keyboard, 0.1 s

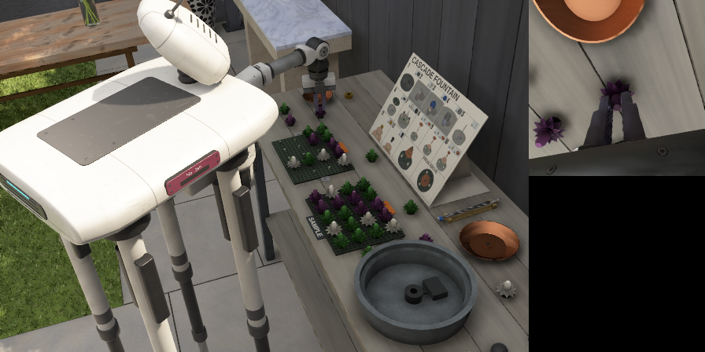R 85 1096 1832, 0 100 0, 100 0 3, 12. Base. Camera 1959, -6 60 80, 99 10 0

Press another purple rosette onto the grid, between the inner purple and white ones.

> r2 x12
